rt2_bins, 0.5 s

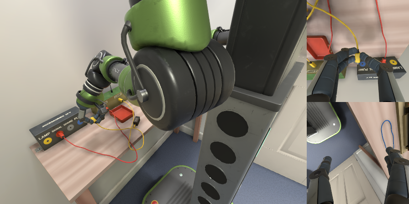R 177 -243 84, 28 -17 -94, 89 -32 32, 126, tips 0 -75 146, 12 74 147, -12 74 147. L 317 263 93, 27 3 -96, 2 100 4, 6, tips 0 12 145, 12 -10 146, -12 -12 147. Base. Camera -183 396 464, 62 -56 -55, -69 -72 -5

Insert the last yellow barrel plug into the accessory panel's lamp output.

0 128 128 128 128 128 128 0 128 128 128 128 128 128 128 128 128 137 216 110 122 163 132 255 128 128 128 128 128 128 128 128 128 128 128 128
